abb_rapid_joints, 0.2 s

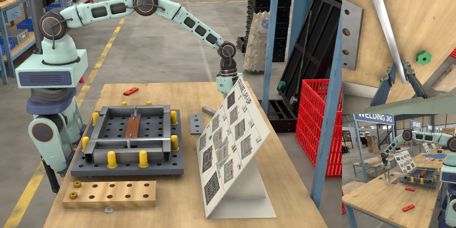R joints 3 72 -3 54 -8 46 -126, 721 -93 848, 13 -16 -98, 79 61 1, 21. Torso joints 450. Base. Camera 465 -1492 1523, 0 91 -42, 100 -1 -2
MoveAbsJ [2.7,72.5,-3.2,53.9,-8.2,45.7,-125.8], vmax, fine, tool0;
g_MoveTo 21.1;
Set_torso [450.2];
Set_base [0.0,0.0,0.0];

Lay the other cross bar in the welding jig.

MoveAbsJ [2.7,72.4,-3.2,54.0,-8.2,45.6,-125.8], vmax, fine, tool0;
g_MoveTo 6.3;
Set_base [-0.1,-0.2,0.0];
